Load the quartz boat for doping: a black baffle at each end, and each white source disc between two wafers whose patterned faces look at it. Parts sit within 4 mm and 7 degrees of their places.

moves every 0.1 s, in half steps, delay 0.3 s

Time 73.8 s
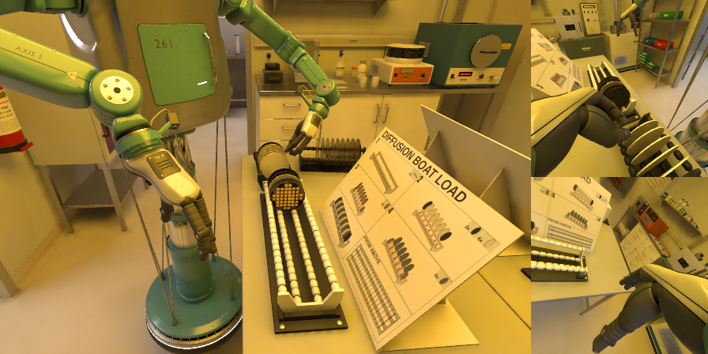C530 R469574337500600500575500434096t515488623i521606624m504606625e385493344 L521595463441580507497489599006t515464624i521443625m504442625e523526542

L487518499
L490512499
L494506500
hold
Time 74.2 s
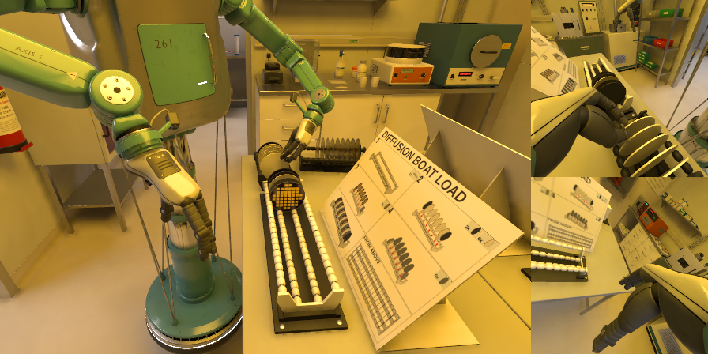C530 R469574337500600500575500434096t515488623i521606624m504606625e385493344 L517600462441580507497489599006t515464624i521443625m504442625e521529541

Lt500500501
hold
Lt500499501i500503500m500502501
Lt500495500i500505500m500504500
Lt500494500i500505500m500505500
Lt500494500i500505500m500506500
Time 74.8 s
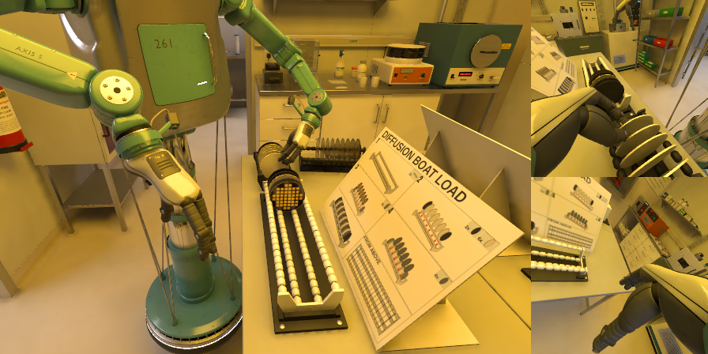C530 R469574337500600500575500434096t515488623i521606624m504606625e385493344 L516601462441580507497489599006t515464625i521443625m504442625e521529541

L500500500500498500500t501496499i499502499m500500499
L499498501490492499500t501492497i499505498m500500499
L497494506480486497500t501488495i499507496m500501498
L499490507476484499500t501487495i500505497
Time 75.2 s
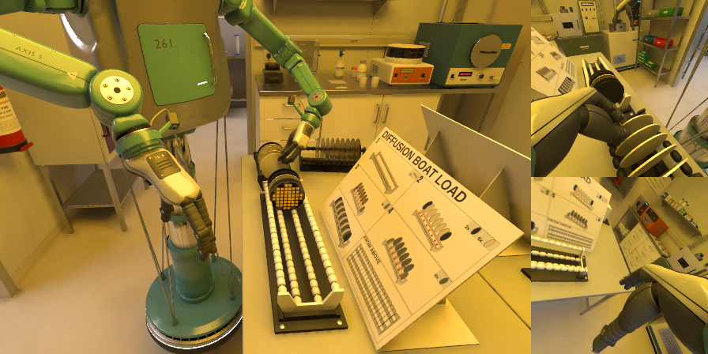C530 R469574337500600500575500434096t515488623i521606624m504606625e385493344 L516601462441580507497489599000t515461626i522447626m504447626e521529541

L500484506477484497500
L500472503486490497500t501490496m500502499
L501456501494496500500t501491497i499507497m500503499
L506436497500500500500
